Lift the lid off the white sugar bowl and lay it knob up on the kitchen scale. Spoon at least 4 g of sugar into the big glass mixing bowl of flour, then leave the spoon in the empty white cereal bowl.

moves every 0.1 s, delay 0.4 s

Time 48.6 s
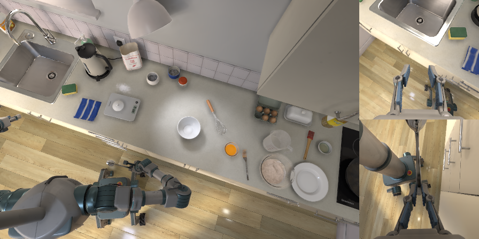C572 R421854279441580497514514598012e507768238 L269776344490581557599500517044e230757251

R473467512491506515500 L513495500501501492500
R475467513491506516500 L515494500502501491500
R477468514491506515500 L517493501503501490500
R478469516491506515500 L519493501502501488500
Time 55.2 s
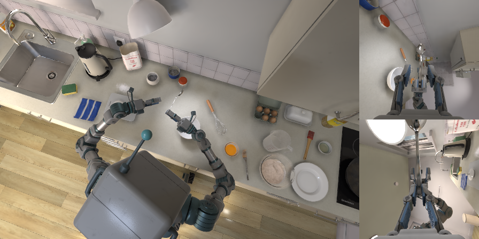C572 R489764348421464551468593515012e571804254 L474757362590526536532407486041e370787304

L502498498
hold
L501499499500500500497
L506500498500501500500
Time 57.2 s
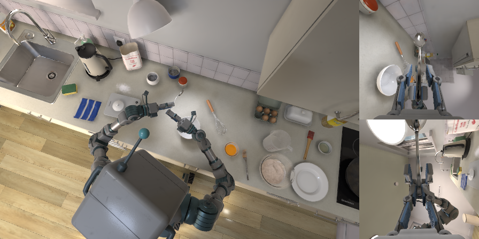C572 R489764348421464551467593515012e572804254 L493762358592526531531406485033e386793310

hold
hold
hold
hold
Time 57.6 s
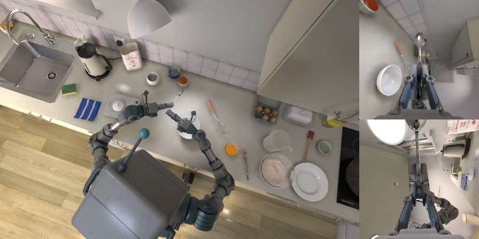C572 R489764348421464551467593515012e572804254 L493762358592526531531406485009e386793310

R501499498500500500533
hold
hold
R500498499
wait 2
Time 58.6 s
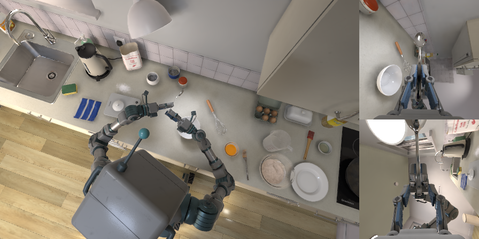C572 R489764348421464551467593515045e572804254 L493762358592526531531406485009e386793310

R531500489502504497500 L499500500501500501500
R538498488503506496500 L496502504502502503500
R543497488504507494500 L492503508504504506500
R546495490505508492500 L489504512505506509500
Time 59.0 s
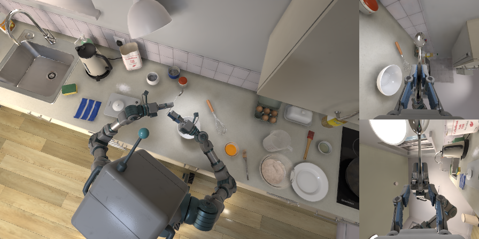C572 R494765345422465551469594516045e574804251 L493762358592526530531406485009e386793310

R548493491505509491500 L487506515506507510500
R550493491504509491500 L484507517507508512500
R549493491504510491500 L483507518507508513500
R548493491505510490500 L482506519508508513500
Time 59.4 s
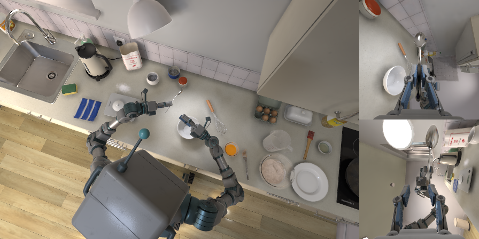C572 R511764341424469557478595523045e583801240 L491764361591531528537409480009e383791311

R548492491504510490500 L483506520508509513500
R549492491503510490500 L482506520508509513500
R549492491503510490500 L482505520507508513500
R549492491503510489500 L482505520508508513500
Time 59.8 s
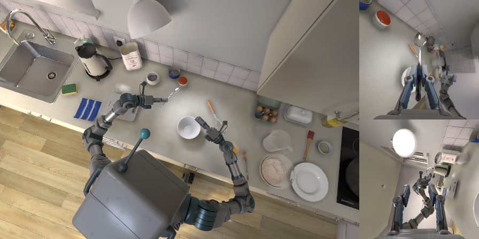C572 R533762337429476566496595531045e594794228 L484768369587544521549420466009e380783316

R550492491503510489500 L482505519508509513500
R550492491503510489500 L481504519508509514500
R546492492503510490500 L482504520508508514500
R541493492502509491500 L482504520508508513500
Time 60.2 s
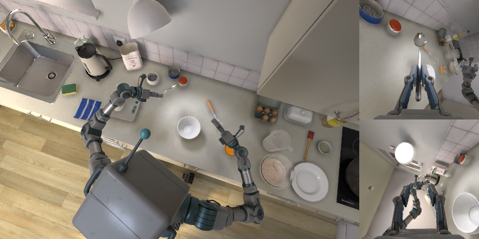C572 R554760334436483575516593534045e601786217 L477771378580558516557435450009e380776321

R535494493501508492500 L481504520507508513500
R528495495501506493500 L481503520507508513500
R519496496501505495500 L481503520508508513500
R509497498 L481504520508509513500
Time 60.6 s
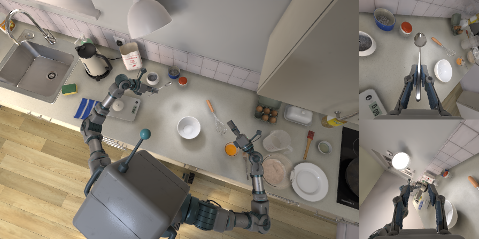C572 R575757330445490583535587534045e605778208 L469774388568572513561454435009e382769326

L481504520508509513500
L481503520508508513500
L482503520508508513500
L481503520508509513500
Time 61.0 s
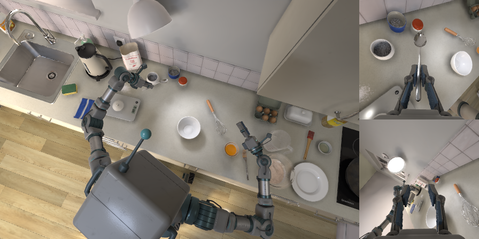C572 R586756329451494587546583532045e606774203 L461776397555583514558474423009e385763330

L481503520508508513500
L481503520508508513500
L483503519508508513500
L485503517508507511500
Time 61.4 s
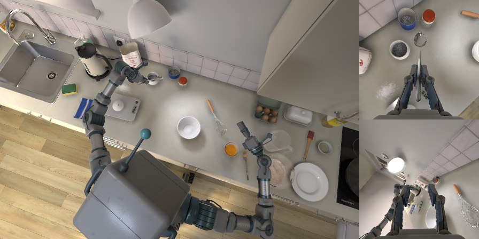C572 R586756329451493587546583532045e606774203 L454779406540590517550494414009e389757333

L487502514506506509500
R499498498 L489501511505505508500
L492501507504504505500
L496500502502502502500
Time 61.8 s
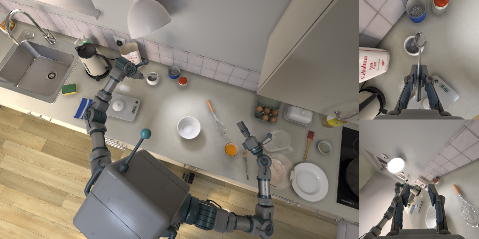C572 R586756329452493587546583532045e606774203 L446781416524594524538513409009e392752336

hold
hold
L499498499
hold
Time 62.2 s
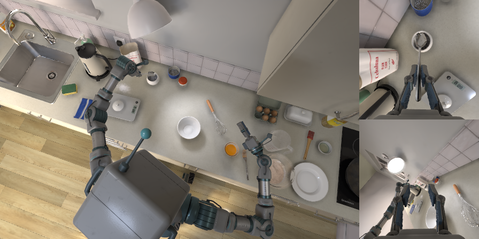C572 R586756329451493587546583532045e606774203 L442782420517594529530523407009e394750337

R498498499
hold
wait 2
L502499497500498504500
L504500496500497509500
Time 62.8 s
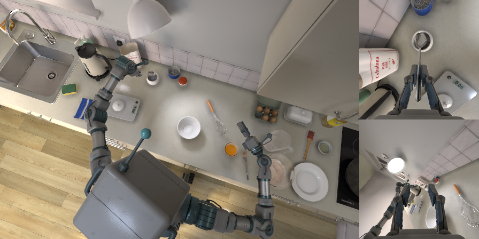C572 R586756329451493587546583532045e606774203 L442782420517594529530523407009e394750337

L507502495501496513500
L508503494501495516500
L510504495500495517500
L511505496499495517500
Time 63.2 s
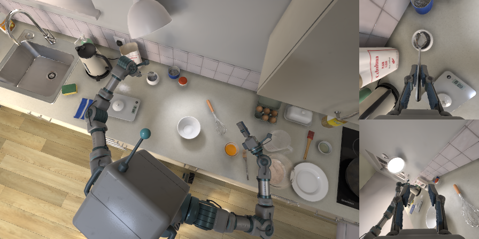C572 R585755329451493587546583532045e606774203 L443782420512595529530524408009e394750337

L512508498499495517500
L512509500499494516500
L511510501499495514500
L508510502499496511500
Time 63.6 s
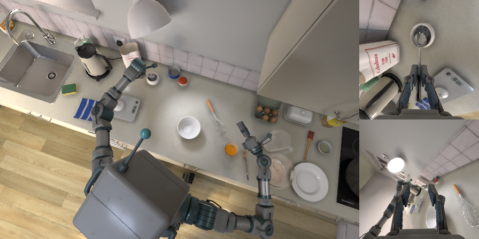C572 R586755329452493587546583532045e606774203 L447784418487595529530532410009e403748339

R498498498 L503511502499498506500
L499511502
L495511502501501497500
R497498499 L493510502501502494500
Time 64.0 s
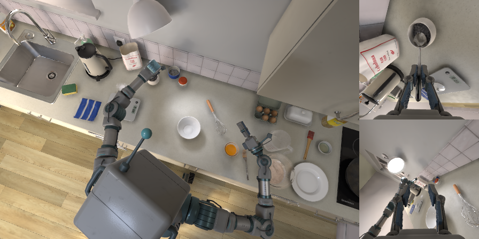C572 R586756329452493587545583532045e606774203 L453789419464590526529537412009e419746342

L490509502500503490500
L489507502500505486500
L488507502499506483500
L488507503499505482500
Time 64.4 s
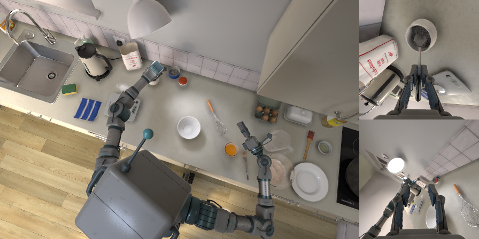C572 R586756329451493587545583532045e606774203 L453794420463589526529538412009e425747341

L490506504497504482500
L492505505496504483500
L493504504496504483500
L493503503497503482500
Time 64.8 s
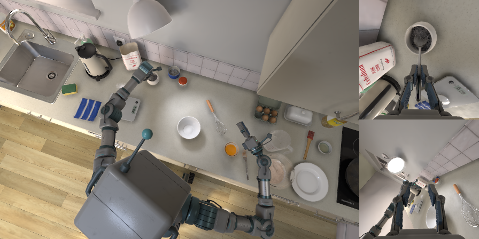C572 R585755329451493587546583532045e606774203 L449798422485595527530530409009e412751340

L492502502497502482500
L491502501497502482500
L490502500497501483500
L489502499499501483500
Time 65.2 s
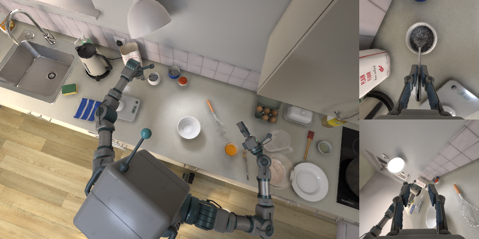C572 R586756329451493587546583532045e606774203 L446801424511597521531517406009e406753339

L489502497501501484500
L488501496502500486500
L489501495503500487500
L490501495504500486500
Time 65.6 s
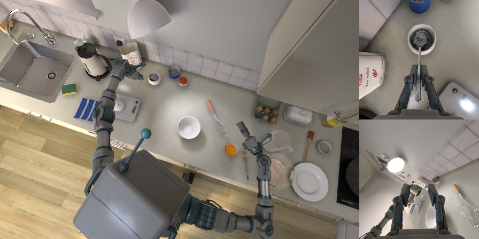C572 R585755329451493587546583532045e606774203 L442802425537592516531504405009e403755338

L492501496505500485500
L493500497506500484500
L494499497506500484500
L495497497505500485500
